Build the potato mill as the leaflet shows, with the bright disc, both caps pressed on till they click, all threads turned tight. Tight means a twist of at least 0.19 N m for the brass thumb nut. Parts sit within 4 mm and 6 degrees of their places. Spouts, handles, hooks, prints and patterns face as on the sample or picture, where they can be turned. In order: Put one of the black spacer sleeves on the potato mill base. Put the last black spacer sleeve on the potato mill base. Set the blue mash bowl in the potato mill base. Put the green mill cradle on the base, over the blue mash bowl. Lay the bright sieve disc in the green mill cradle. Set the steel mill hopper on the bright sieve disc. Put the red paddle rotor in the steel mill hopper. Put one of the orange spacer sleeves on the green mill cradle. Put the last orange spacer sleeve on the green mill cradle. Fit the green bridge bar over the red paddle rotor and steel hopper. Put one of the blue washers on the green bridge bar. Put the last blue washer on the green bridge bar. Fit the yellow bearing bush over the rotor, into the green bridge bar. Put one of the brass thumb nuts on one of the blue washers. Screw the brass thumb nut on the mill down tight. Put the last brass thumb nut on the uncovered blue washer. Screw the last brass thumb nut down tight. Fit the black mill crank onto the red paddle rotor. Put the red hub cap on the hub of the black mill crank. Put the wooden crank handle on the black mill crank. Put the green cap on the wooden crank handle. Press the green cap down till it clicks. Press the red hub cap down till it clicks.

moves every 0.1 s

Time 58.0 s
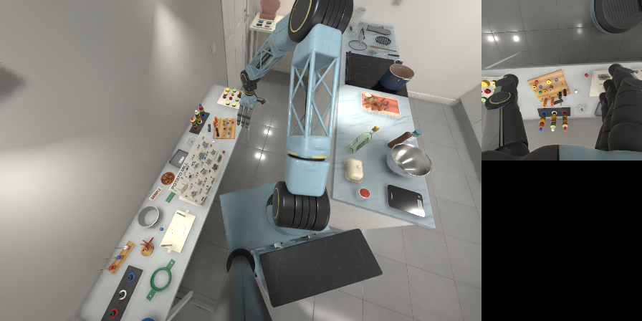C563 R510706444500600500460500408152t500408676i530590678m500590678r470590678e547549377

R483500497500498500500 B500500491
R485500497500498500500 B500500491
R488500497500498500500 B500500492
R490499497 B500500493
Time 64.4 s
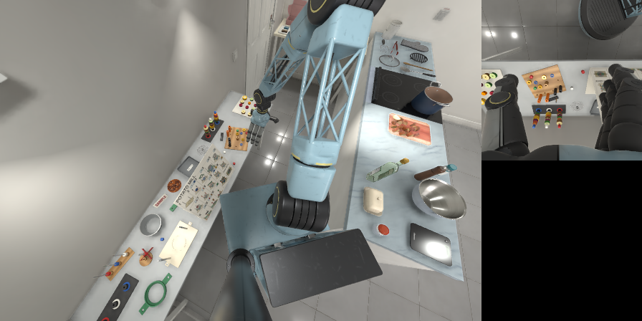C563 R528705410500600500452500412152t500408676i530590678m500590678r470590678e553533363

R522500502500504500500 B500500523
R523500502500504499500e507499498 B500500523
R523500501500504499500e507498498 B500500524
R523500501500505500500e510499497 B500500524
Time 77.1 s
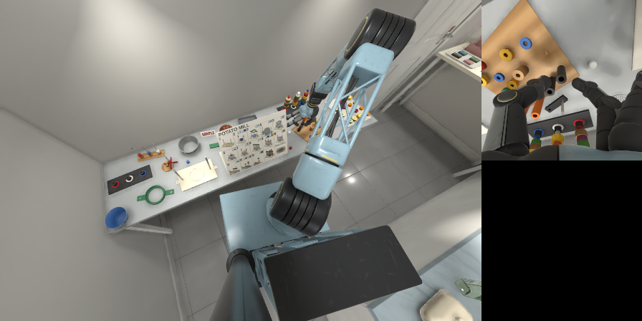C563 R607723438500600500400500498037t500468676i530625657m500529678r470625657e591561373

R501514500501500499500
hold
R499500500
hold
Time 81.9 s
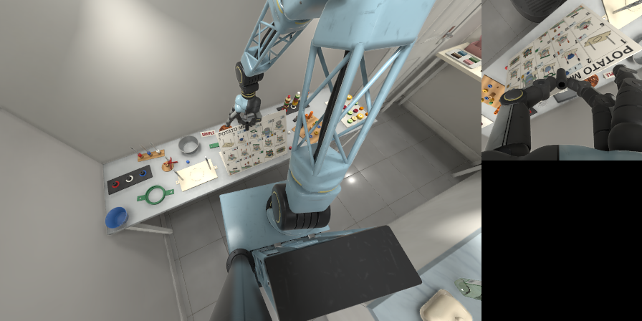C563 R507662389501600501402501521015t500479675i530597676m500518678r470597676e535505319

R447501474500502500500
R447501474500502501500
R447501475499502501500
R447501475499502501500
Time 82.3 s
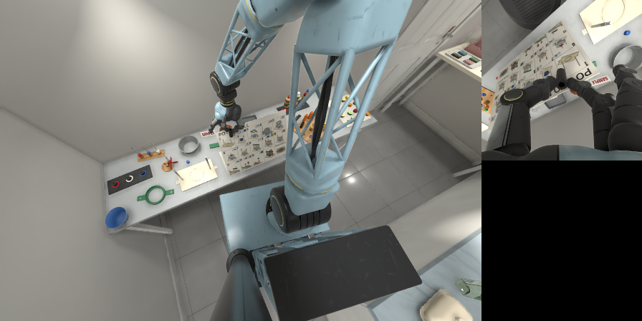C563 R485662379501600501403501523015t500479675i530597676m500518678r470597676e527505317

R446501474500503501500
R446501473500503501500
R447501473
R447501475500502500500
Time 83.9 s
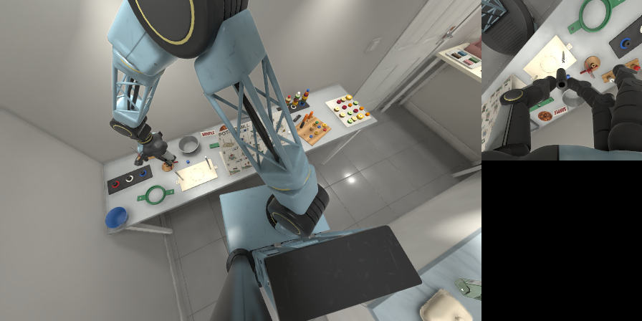C563 R407674341502600500406501535015t500479675i530597676m500518678r470597676e483520320

R500510500500501501500
hold
hold
R500500500
R500502500
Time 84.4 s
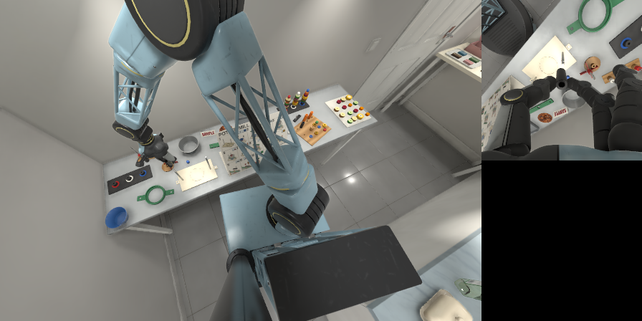C563 R406675341501600500407500536015t500479675i530597676m500518678r470597676e482521320

R499509499500500502500
R498518499500500504500
R499524500
R500524500
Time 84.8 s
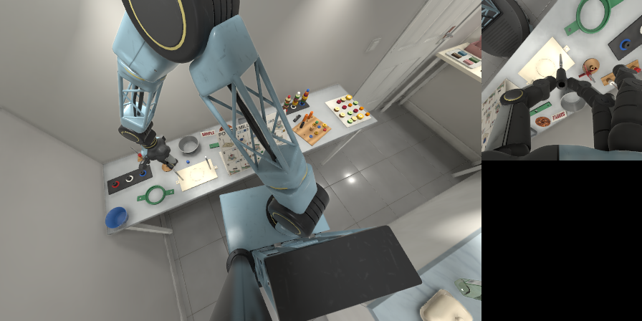C563 R406681341497600500407497536015t500479675i530597676m500518678r470597676e479523322

R500520500500500501500
R500516500
R501516500
R501518500
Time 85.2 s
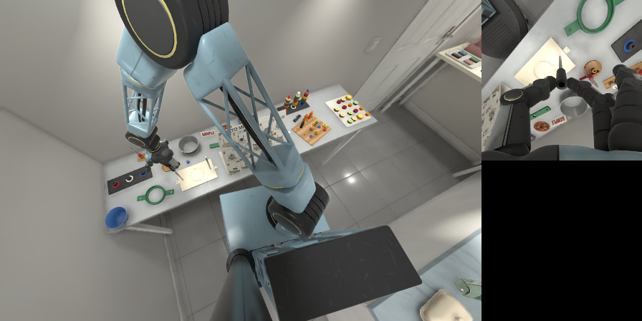C563 R405688341497600500407497536015t500479675i530597676m500518678r470597676e475527324

R500517500
R500513500
R501508500
hold
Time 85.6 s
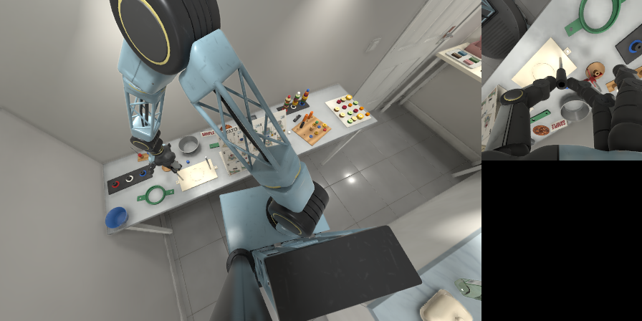C563 R406694341497600500407497536015t500479675i530597676m500518678r470597676e472530326

R500500500
hold
hold
R500509499506500498500e486504487
R500518498511500496500e473509474
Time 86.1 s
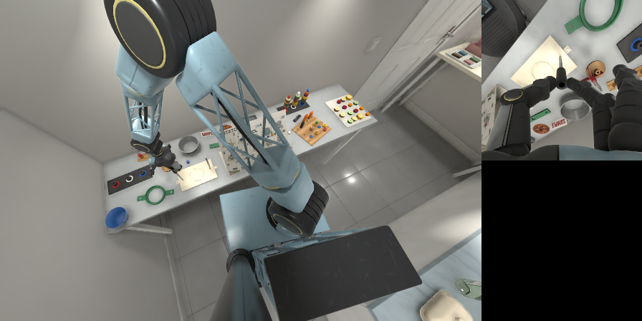C563 R405695341497600502407496536015t500479675i530597676m500518678r470597676e470531324

R499525496514500494500e463514465
R499527497515501494500e460518462
R500529498517501494500e458523458
R500531497518500493500e456529456
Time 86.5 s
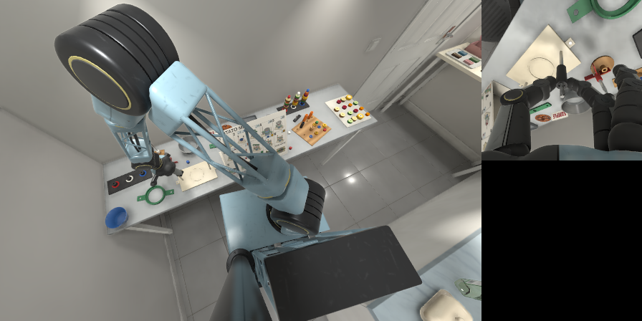C563 R405707340506597524407497536015t500479675i530597676m500518678r470597676e456537311

R499533497520500492500e455535456
R499534498520500493500e456540459
R500535498517500494500e460541460
R501532499510500497500e469536466
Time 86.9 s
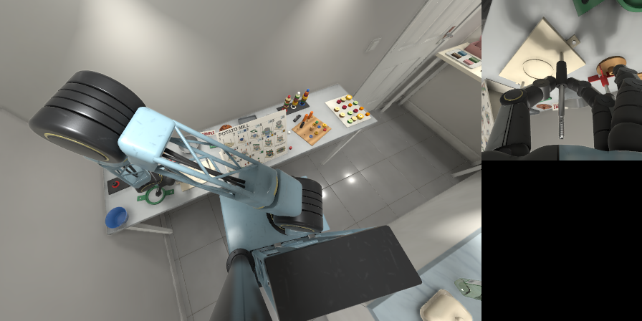C563 R405719340514589544407497536015t500479675i530597676m500518678r470597676e439552296

R501527500
R501519501
R501512501
hold
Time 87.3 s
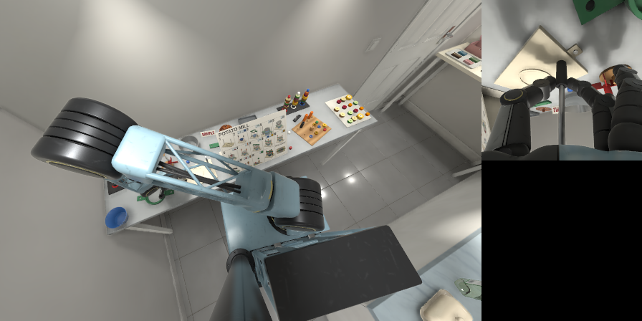C563 R405728340515587547407497536015t500479675i530597676m500517678r470597676e433560291

hold
hold
R501501501
Rt500507498m500489496
Rt500503499m500496498
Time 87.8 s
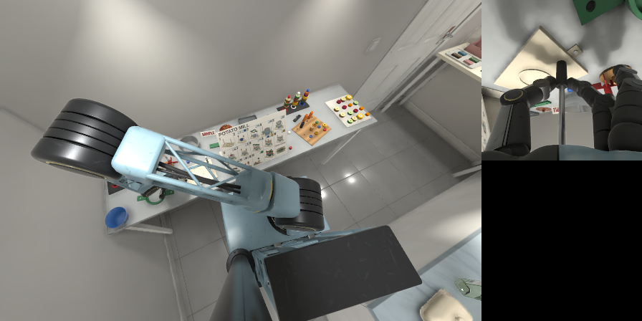C563 R405728340515587547407497536016t500479675i530597676m500518678r470597676e433560291

Rt500499500m500501500
R500500500
Rt500499500
Rt500499500m500501500
Rt500497500m500502500
Rt500494500i500508496m500506500r500508496
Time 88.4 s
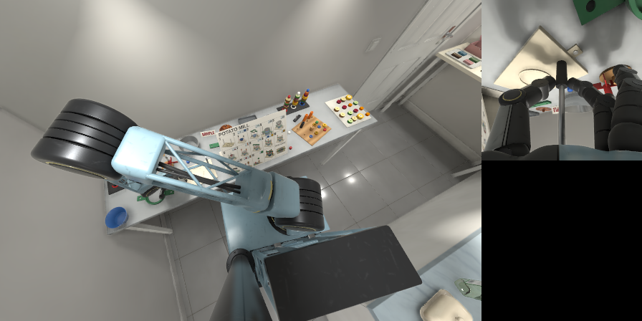C563 R405728340515587547407497536021t500476676i530597676m500520678r470597676e433560291

Ri500516491r500516491
Rt500497500i500521487r500521487
Ri500518487r500518487
Ri500513490r500513490
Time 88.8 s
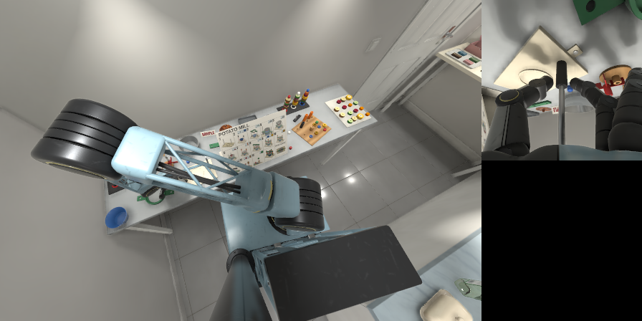C563 R405728340515587547407497536029t500472676i530617664m500525678r470617664e433560291

Ri500505496r500505496
Ri500505496r500505496
Ri500505496r500505496
hold
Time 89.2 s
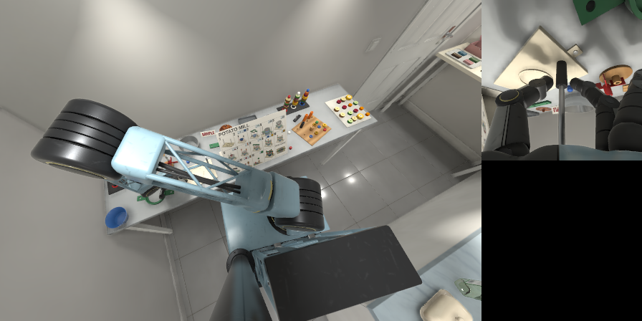C563 R405728340515587547407497536029t500472676i530623659m500525678r470623659e433560291

R501495500t500496500m500504500
R501486500
R501472500
R501456500499500500500
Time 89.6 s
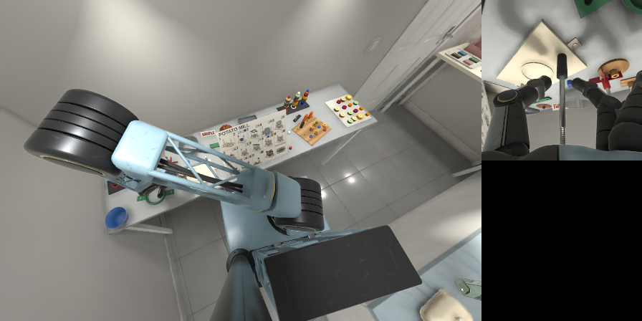C563 R405721340515587547407497536036t500469676i530625657m500529678r470625657e436555291

R503443502498500500500
R508435505497500501500
R516434509497501501500
R527437514497501501500
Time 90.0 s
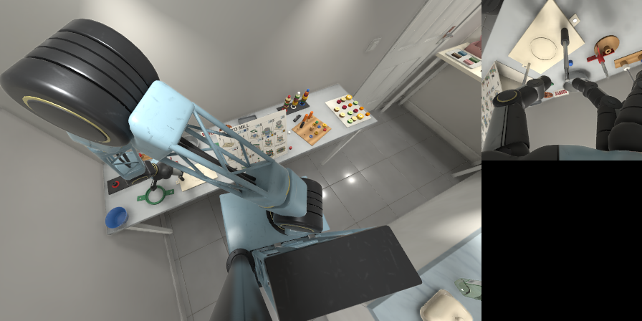C563 R409695342513589544407496536037t500469676i530625657m500529678r470625657e452536295

R538444520497500500500
R549455526496500500500
R557466530496500500500
R563478533496501500500
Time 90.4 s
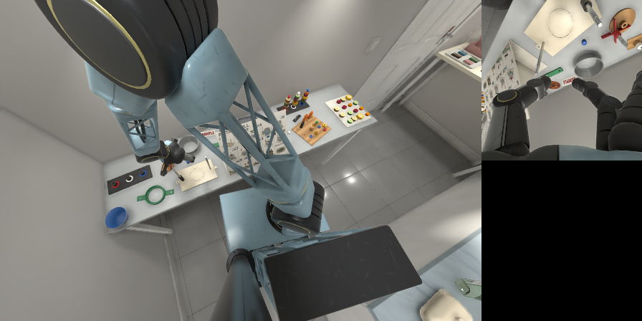C563 R429678352512591539406497535037t500469676i530625657m500529678r470625657e475519300

R565486534497501500500
R566490534497501501500
R567492534497501501500
R567492534496500501500
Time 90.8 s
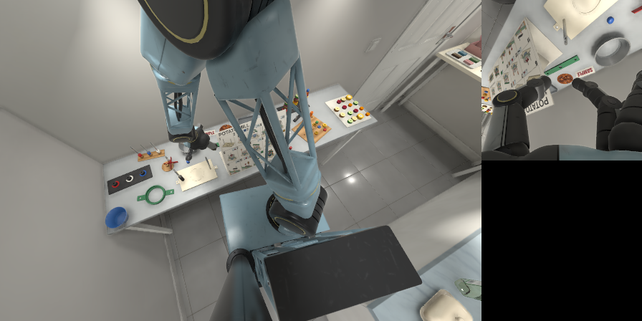C563 R456674365511593535407497536037t500469676i530625657m500529678r470625657e492510305

R566492534496500500500
R564492533497500500500e535490509
R563492532497501500500e526492503
R562492531497501501500e521494501
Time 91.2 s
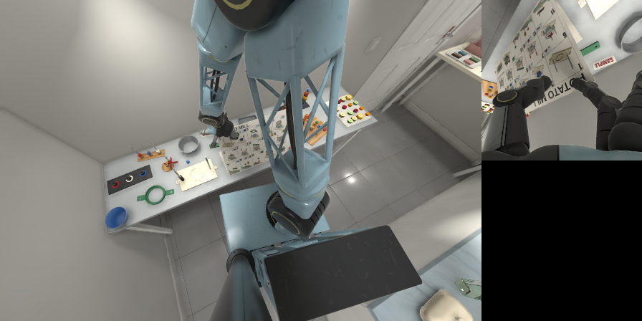C563 R482671378509595530407498536037t500469676i530625657m500529678r470625657e506506309

R560492532497500501500e520495504
R559493531497500500500e520497507
R556493530498500500500e519498509
R555493529498500500500e519499511
